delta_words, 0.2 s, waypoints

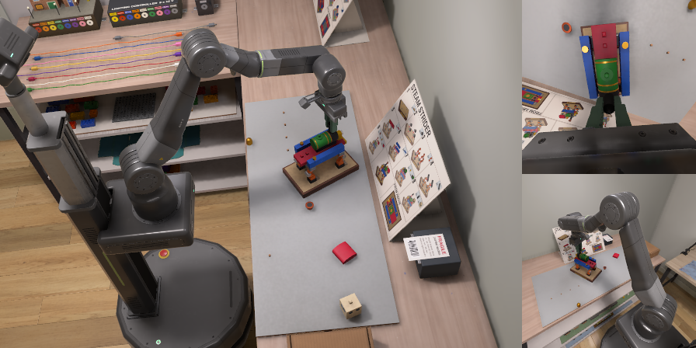R 64 1346 1266, 0 100 0, -49 0 87, 17. Base. Camera 1548, -9 77 63, 99 12 0

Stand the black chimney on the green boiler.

R left 1 down 2 tipaway 0 open 10 B500500499
